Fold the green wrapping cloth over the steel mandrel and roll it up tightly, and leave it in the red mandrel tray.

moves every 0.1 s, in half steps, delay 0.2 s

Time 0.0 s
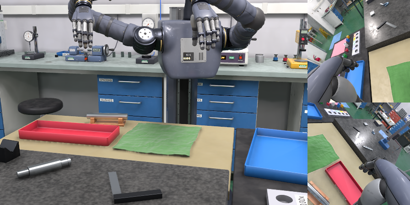C515 R436529582500600500514500401096t515488623i521606624m504606625r487607622l472604602e408505678 L532528543500600500486500599096t515512623i521394624m504394625r487393622l472396602e593510607

hold
B501500496
B504500484
R500500500 B508500467
R496502501 B511500452
L494502499 B513499441
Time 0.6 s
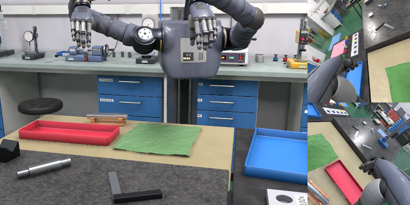C515 R431529585500600500510500400096t515488623i521606624m504606625r487607622l472604602e408505682 L526528542500600500490500600096t515512623i521394624m504394625r487393622l472396602e589510603

R497500502 L494500502 B515499433
B517499430
B517499430
B516499434
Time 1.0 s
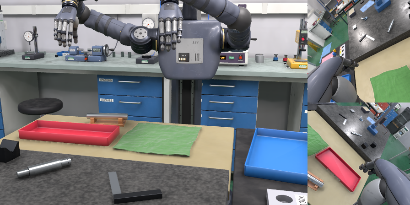C515 R412529601500600500490500400096t515488623i521606624m504606625r487607622l472604602e408505701 L496528541500600500510500600096t515512623i521394624m504394625r487393622l472396602e570510589

B513499442
B511499454
B508500467
R503498498 L504498499 B504500483
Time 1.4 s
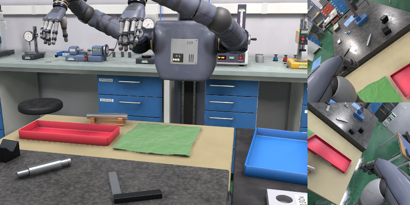C515 R397530619500600500473500404096t515488623i521606624m504606625r487607622l472604602e411505718 L470528544500600500527500596096t515512623i521394624m504394625r487393622l472396602e551510579

L505500496
R503498498 L506500498
hold
hold
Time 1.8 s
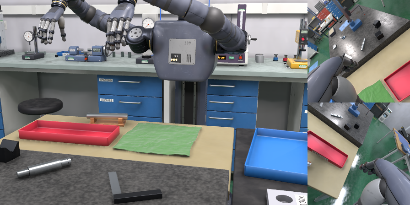C515 R396529622500600500470500405096t515488623i521606624m504606625r487607622l472604602e412505721 L466528545500600500530500595096t515512623i521394624m504394625r487393622l472396602e548510577

R500502500
hold
hold
hold
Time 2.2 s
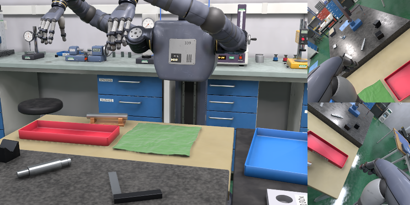C515 R396530622500600500470500405096t515488623i521606624m504606625r487607622l472604602e412505721 L466528545500600500530500595096t515512623i521394624m504394625r487393622l472396602e548510577

hold
Ri501500500r500489501l500498501
Ri502500500m501500500r500458494l502476507
Ri502500500m502500500r502437467l506446496
Rm502500500r503451448l507440468
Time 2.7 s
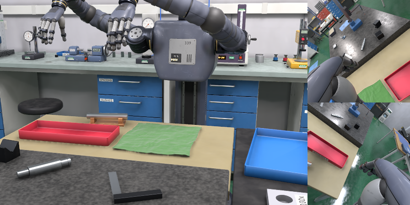C515 R396530622500600500470500405096t515488623i522605624m504606625r487588622l472596606e412505721 L466528545500600500530500595096t515512623i521394624m504394625r487393622l472396602e548510577

Rl505464455
Rl501490466
Rl500501485
Rr500501495
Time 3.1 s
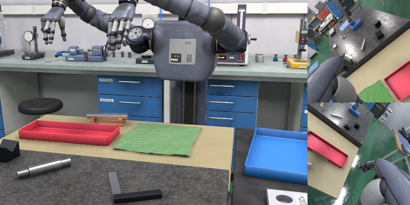C515 R396530622500600500470500405096t515488623i523606624m506606625r490539571l479538566e412505721 L466528545500600500530500595096t515512623i521394624m504394625r487393622l472396602e548510577

R500504500l500501497
R500516497500502497500e493512498
R500536493502504496500e485526494
R499560486502504493500e476544488
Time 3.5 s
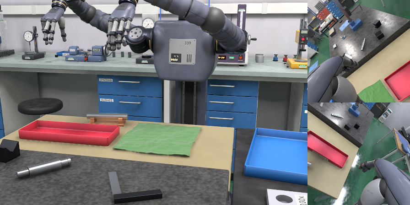C515 R396531622501600500470500405096t515488623i523606624m506606625r490540566l478539560e412506721 L466528545500600500530500595096t515512623i521394624m504394625r487393622l472396602e548510577

R508580477506504491500e469556478
R519596466506502491500e465566469
R535606454506500491500e462574456
R556606441505498494500e460578440
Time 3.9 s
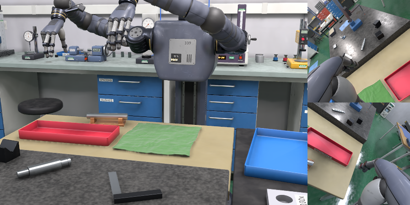C515 R397547617507600503467505406096t515488623i523606624m506606625r490540566l478539559e405518716 L466528545500600500530500595096t515512623i521394624m504394625r487393622l472396602e548510577

R576602431505494496500e464576427
R594590425500488500500e470568415
R608578427498486504500e477560408 Le500502500
R614560433495484506500e484548405
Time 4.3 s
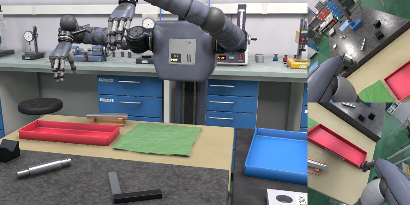C515 R413569603510599506472509404096t515488623i523606624m506606625r490540566l478539559e398534701 L466528545500600500530500595096t515512623i521394624m504394625r487393622l472396602e548510577

R618544437493482508500e491532397
R612534449493480508500e497522408
R594520463492482509500e500510426
R577514476490486507500e505504439
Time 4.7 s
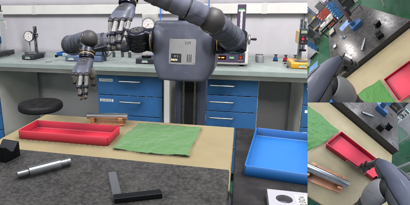C515 R437580589504600503484504401096t515488623i523606624m506606625r490540566l478539559e396542680 L466528545500600500530500595096t515512623i521394624m504394625r487393622l472396602e548510577

R555508484492490506500e505502454
R533504491e503504473
R512502496497498500500e503500490
R503502500
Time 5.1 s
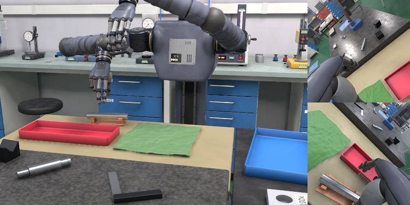C515 R449582585499600499492498400096t515488623i523606624m506606625r490540566l478539559e396543670 L466528545500600500530500595096t515512623i521394624m504394625r487393622l472396602e548510577

hold
hold
R500512500t500503501i500494501m500497500 Lt500497501i500503501m500503500r500503500l500502501
R500528500t500511501i500485501m500488500 Lt500489501i500511501m500512500r500512500l500509504
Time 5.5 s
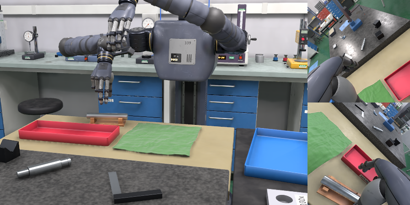C515 R450582585500600498492498400096t515488623i523606624m506606625r490540566l478539559e396542670 L466528545500600500530500595096t515512623i521394624m504394625r487393622l472396602e548510577

R498546501503498500500t500512501i500486501m500488500 Lt500488501i500511501m500512500r500512500
R498558501t500512500i501489500m500488500 Lt500488500i500511500m500512500r500512500
R500558500500500500500t500511500i501489500m500488500 Lt500489500i500511500m500512500r500512500l501507503
R500552500t500512500i500496500m500488500 Lt500488500i500511500m500512500r500512500l501514503
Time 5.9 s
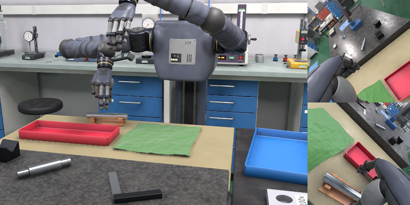C515 R449591585500600499493499400075t515501624i523589626m506593625r490540566l478539559e397545670 L466528545500600500530500595077t515499624i521407626m504407625r488407622l472404606e548510577

R500542500t500506500i500496500m500495500 Lt500488500i500511500m500512500r500511500
R500532500t500504500i500497500m500496500 Lt500495500i500501500m500501500r500504500l500506501
R500518500t500504500i500498500 Lt501482498i500508499m500504499r500504500l500503500
Rt501517498i499492499m500491498r500500498l501500498 Lt500501500i500501500m500501500
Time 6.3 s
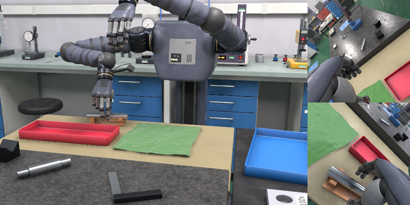C515 R449601585500600499492499400057t515511624i524582626m506583625r490540566l478539559e397549671 L466528545500600500530500595051t515486625i521419626m504420625r488420622l473418609e548510577

Rt500504500i500497500m500497500r500500499l501500500 Lt501487498i500511499m500507499l500502500
Rt500496500i500501500m500502500r500500501 Lt499505500i500500501m500502500
Rr500500501l500500501 Li500499500
hold
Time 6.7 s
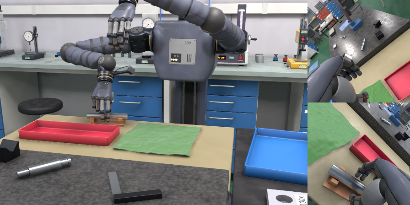C515 R449601585500600499492499400046t515517624i524578625m506579625r490540565l479539559e397549671 L466528545500600500530500595036t516476624i521427625m504424625r488422622l473420609e548510577

Rt500506500i500494500m500495500
Rt500513500i500488500m500488500
Rt500512500i500488500m500489500
Rt500511500i500487500m500488500
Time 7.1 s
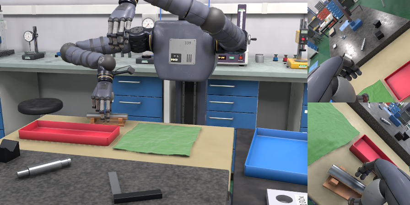C515 R449601585500600499492499400040t515520624i524574626m506575625r490540566l479539559e397549671 L466528545500600500530500595045t515483624i521423625m504423625r488422622l473420609e548510577

Rt500510500i500487500m500489500
Rt500510500i500494500m500489500
Rt500505498i499496498m500499499
Rt502518493i498491496m500495496r500500497l500500498
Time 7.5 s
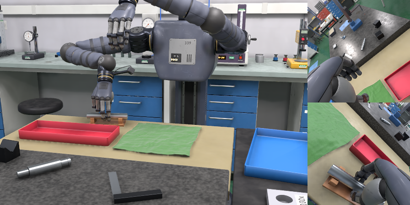C515 R449601585500600499492499400018t515529625i524562627m506563626r490540566l479539559e397549671 L466528545500600500530500595045t515483624i521423625m504423625r488422622l473420609e548510577

Rt503530486i497485493m499489492
Rt503531486i497483493m499487493r500500497l501500497
R500494500t504531486i497481493m499485493r500500497 L504500502
R501482502t504530487r500500497l501501498 L517508502e523496491
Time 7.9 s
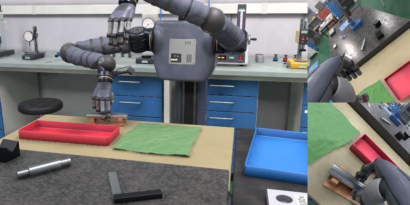C515 R449602585500600499492499400015t515533623i523562625m506563624r490540563l479539557e397549671 L466528545500600500530500595045t515483624i521423625m504423625r488422622l473420609e548510577

R503468500r500500497l500500498 L535520504500502500500e546498478
R508450497m500485494r500500497l500500498 L558534504e568512467
R516440491 L575546507500504500500
R536446478500504500500r500501498l500501498 L586554506
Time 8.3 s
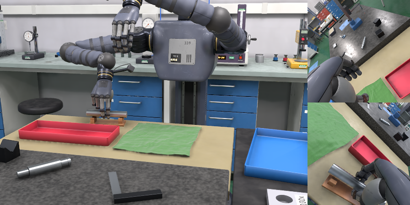C515 R450597585500600499492499400015t515532624i523562625m506562624r490540560l479540554e397548671 L472532546500600500531500595045t515483624i521423625m504423625r488422622l473420609e557511573

R557464466500506500500e516502421 L590554508501504502500
R571482458501508502500e526510401 L590556508502504499500
R575494454500508503500r499501499l500501499e537514395 L590556508502504499500
R577500456498508501500e545516399 L590556508502504499500
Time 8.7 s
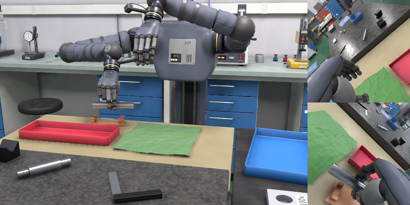C515 R460589578500600499489499401015t515532624i523561625m506562625r491541558l479540552e400548655 L491544547500600500533501594045t515483624i521423625m504423625r488422622l473420609e577520566

R575498457500508500500e550514406 L592556509500504500500
R578496457500508500500r500501499l500501499e555510410 L590556511500504500500
R577498456498508501500e561508415 L590556511502506499500
R577498456498508501500e564508422 L590556508
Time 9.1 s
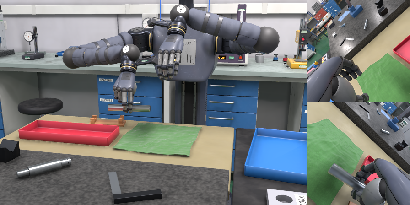C515 R476590569500600499483499402015t515532624i523561625m506562625r490542557l478542552e411551635 L511557549499600499536501593045t515483624i521423625m504423625r488422622l473420609e599529566

R575498457500508500500e571508428 L589556509500504500500
R575498457499508498500e571504435 L589556509500504500500e596544536
R572504459497508500500e570506443 L590556508502504499500
R559518466498506501500e561510458 L590556508502504499500
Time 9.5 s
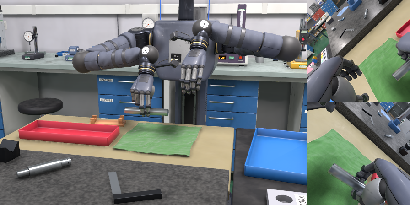C515 R493590559499600499477499403015t515532624i523561625m506562625r490542556l478542551e426553619 L530569551500600500539500592045t515483624i521423625m504423625r488422622l473420609e620538572

R544534475500504500500e547516473 L589556509500504500500
R525544487e527522490 L583554511500504500500
R511546494e513524500 L574548510500504500500
R502536499e505518504 L556534506
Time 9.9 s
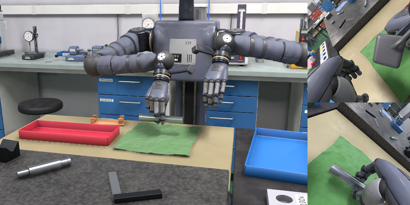C515 R503598553499600499473499404015t515532624i523561625m506562625r490542556l478542551e436557612 L549581552500600500542500591045t515483624i521423625m504423625r488422622l473420609e640542585

R500526503e502514503 L538524504500502500500
Re501506502 L517512502
R498500501500502500500 L506502501
hold
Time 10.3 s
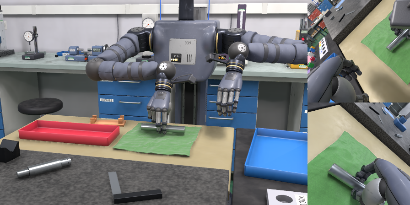C515 R503604553499600499473499404015t515532624i523561625m506562625r490542556l478542551e437560613 L558587553499600500544500590045t515483624i521423625m504423625r488422622l473420609e648542594

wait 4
R501494502
hold
hold
hold
R500498500
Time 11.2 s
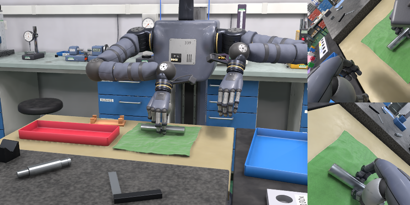C515 R503604553499600499473499404015t515532624i523561625m506562625r490542556l478542551e437560613 L558587553500600500544500590045t515483624i521423625m504423625r488422622l473420609e648542594

R500502497
R500504497500498500500
R500504500
R501506502
R501506502t504532486i498480493m499484493r500501499 L500500503
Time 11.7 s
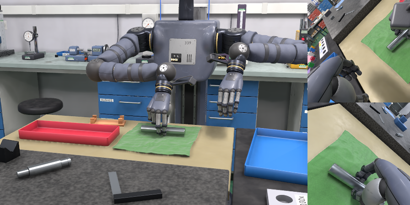C515 R503606552499600499473499404015t515532624i523561625m506562625r490542556l478542551e437561613 L558587553500600500544500590045t515483624i521423625m504423625r488422622l473420609e648542594

R500496500 L500500500
R500496500
Rt504534485m499482492
hold
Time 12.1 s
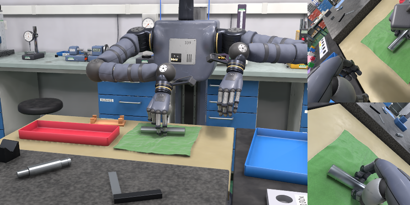C515 R503606552499600499473498404014t515531624i526560626m507562625r490543556l478542551e437561613 L558587553500600500544500590045t515483624i521423625m504423625r488422622l473420609e648542594

hold
hold
R501496502i494481493
R501498502t504529489i496486495m497486494r500500501l501499501
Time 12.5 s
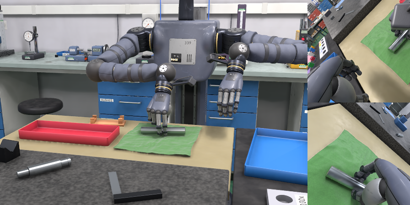C515 R503606552499600499473498404014t515531624i526559626m508562625r490543556l478542551e437561613 L558587553500600500544500590045t515483624i521423625m504423625r488422622l473420609e648542594

R500498503t502509497i499500499m499500498r500497503l501498503
R498494501t501490500i501513499m500512500r500498506l500499505 L500500503
R500482500t500485500i500516499m500515500r500498508l501498507 L490502507
R498468501t500483500i500516499m499514500l500499505 L480506513
